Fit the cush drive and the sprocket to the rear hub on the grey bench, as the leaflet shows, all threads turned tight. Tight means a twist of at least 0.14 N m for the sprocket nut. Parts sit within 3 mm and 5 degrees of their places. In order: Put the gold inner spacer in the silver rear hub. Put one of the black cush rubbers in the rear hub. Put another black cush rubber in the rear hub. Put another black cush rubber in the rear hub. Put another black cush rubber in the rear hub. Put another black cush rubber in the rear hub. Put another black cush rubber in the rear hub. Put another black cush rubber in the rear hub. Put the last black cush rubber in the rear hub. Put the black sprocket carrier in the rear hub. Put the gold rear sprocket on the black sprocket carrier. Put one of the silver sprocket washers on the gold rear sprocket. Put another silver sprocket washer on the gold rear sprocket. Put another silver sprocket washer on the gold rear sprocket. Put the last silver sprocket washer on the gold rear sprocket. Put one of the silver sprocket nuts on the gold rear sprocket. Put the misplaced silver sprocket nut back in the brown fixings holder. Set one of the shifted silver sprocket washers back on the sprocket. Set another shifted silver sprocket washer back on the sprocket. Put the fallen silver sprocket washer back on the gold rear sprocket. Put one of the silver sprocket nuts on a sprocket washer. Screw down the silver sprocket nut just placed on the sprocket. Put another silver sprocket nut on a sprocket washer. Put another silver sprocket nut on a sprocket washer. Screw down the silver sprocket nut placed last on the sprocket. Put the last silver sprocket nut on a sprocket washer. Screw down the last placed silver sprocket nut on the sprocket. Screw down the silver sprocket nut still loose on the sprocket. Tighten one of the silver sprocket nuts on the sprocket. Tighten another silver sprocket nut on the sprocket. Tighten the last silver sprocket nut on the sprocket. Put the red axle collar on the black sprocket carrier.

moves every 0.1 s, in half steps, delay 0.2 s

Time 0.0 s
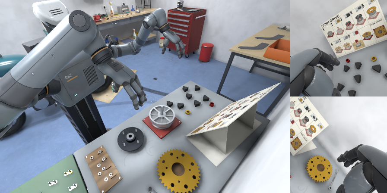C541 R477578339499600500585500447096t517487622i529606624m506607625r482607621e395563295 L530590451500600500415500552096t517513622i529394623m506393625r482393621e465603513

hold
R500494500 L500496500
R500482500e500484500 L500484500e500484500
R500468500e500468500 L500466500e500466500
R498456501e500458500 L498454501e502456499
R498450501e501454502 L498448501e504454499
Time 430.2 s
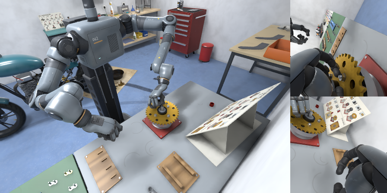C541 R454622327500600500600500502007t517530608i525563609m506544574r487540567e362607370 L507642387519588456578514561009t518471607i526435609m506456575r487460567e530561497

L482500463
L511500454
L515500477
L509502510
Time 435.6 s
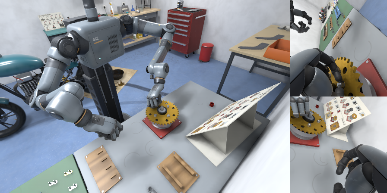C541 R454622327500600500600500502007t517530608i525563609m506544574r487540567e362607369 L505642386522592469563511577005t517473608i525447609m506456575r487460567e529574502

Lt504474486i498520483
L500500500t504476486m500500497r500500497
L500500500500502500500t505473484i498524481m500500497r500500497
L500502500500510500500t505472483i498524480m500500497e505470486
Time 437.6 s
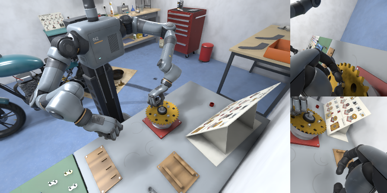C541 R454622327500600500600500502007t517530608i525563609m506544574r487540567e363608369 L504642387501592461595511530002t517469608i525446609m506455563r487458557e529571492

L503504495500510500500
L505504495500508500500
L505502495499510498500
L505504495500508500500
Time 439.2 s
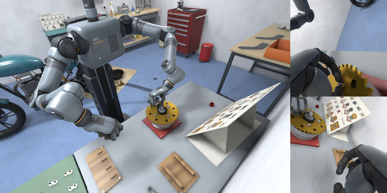C541 R454622327500600500600500502007t517530608i525563609m506544574r487540567e363608369 L503642387494592462599512512002t517469608i524446610m506455563r487458557e527574489

Lt503485492i499514490
Lt500501500i500501500r500501500
Li500499500r500501500
Lt500502500i500498500
Lt500502500i500497500
Lt500504500i500496500
Lt501506499i501490499m500501505r500501504
Lt501502499i501492499m500502507r500501505
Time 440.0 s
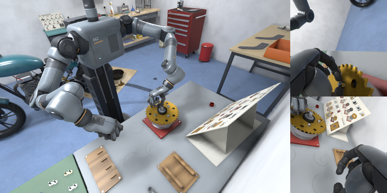C541 R454622327500600500600500502007t517530608i525563609m506544574r487540567e363608369 L503642387494592462599512511006t516472608i525444610m506455563r487458557e527575489

Lt501498500m500502508r500500507
Lt500496500i500499500m500500506r500501506
Lm500499505r500501505
hold
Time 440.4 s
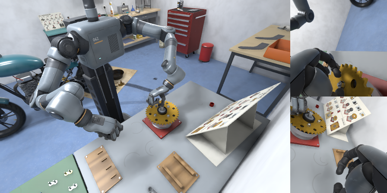C541 R454622327500600500600500502007t517530608i525563609m506544574r487540567e363608369 L503642387494592462599512511010t517473608i526436609m506457570r487459562e527575489

hold
L501502498500488500500m500500501
L503502495500476500500
L502502499499468498500
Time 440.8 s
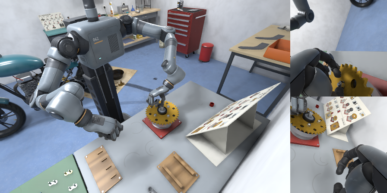C541 R454622327500600500600500502007t517530608i525563609m506544574r487540567e363608369 L503642387494592462599512513009t517471608i525436609m506456574r487460566e527575489

L501500502499464498500
L501500502500464500500e508472523
L500500500500466500500
L500500500500466500500
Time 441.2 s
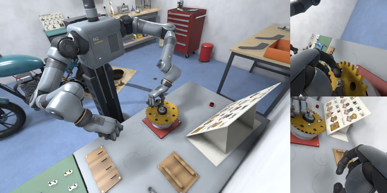C541 R454622327500600500600500502007t517530608i525563609m506544574r487540567e363608369 L504642387504592462592511537008t517471608i525436609m506456575r487460566e529572494

L501500502500464500500e505450505
L501500502498466501500
Re499500498 L496500501498468501500e503492510
L494498502501468502500
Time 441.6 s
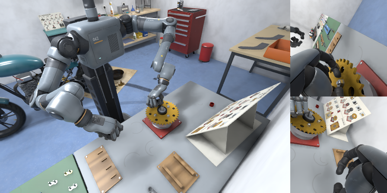C541 R454622327500600500600500502007t517530608i525563609m506544574r487540567e362607369 L505642387516592464578511562008t517471607i525436609m506456575r487460566e530561495

L496498501501466502500
L499498498498464501500
L499498498498464499500
L499498498499466498500
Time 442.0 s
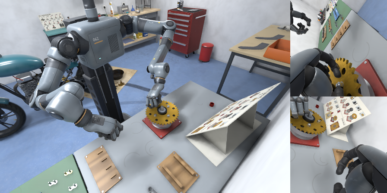C541 R454622327500600500600500502007t517530608i525563609m506544574r487540567e362607369 L505642387522593469562511577009t517471608i525436609m506456575r487460566e530569500

L501500498499470498500
L501500498498480499500
hold
hold
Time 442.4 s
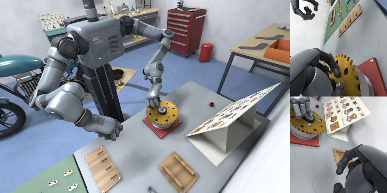C541 R454622327500600500600500502007t517530608i525563609m506544574r487540567e362607369 L505642387529592475542511590009t517471608i525436609m506456575r487460566e527584505

L500500500
Li500501500
L502500499t500495500i499505500
L506500498t501500500
L506500500t500501500i499505500
Li499505500
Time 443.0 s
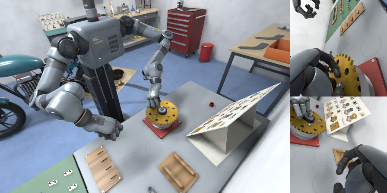C541 R454622327500600500600500502007t517530608i525563609m506544574r487540567e362607369 L506642387530592475541511591006t517470608i525439609m506456575r487460566e526586505

Lt500501500i500505500
Li499505500
Lt500499500i500501500
Lt501491497i499508495m500500499r500499499
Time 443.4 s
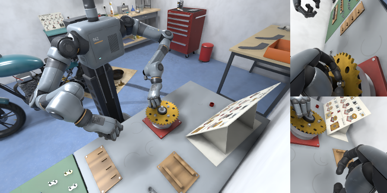C541 R454622327500600500600500502007t517530608i525563609m506544574r487540567e362607369 L506642387530592475541511590005t517472608i525444609m506456575r487460566e526585505

Lt503480490i499516487m500500497r500500497
L500500500t505472483i498523479
Lm500500497r500500497
L500500500500506500500t505470482i498526478m500500497r500500497
